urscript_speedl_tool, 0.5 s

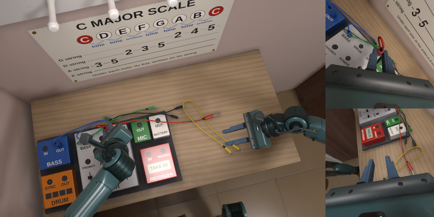R 200 882 153, -79 60 -13, -16 1 99, 28. L -180 839 169, -31 77 56, 68 -24 69, 13. Base. Camera 1039, -1 96 27, 100 1 0

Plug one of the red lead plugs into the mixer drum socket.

speedl(in_tool([0.000, 0.000, 0.000, 0.00, 0.00, 0.00]), a=5) # right
rq_move(189) # right
speedl(in_tool([-0.032, -0.094, 0.099, 0.18, 0.19, 0.40]), a=5) # left
rq_move(255) # left
set_base([0.000, 0.000, 0.000])
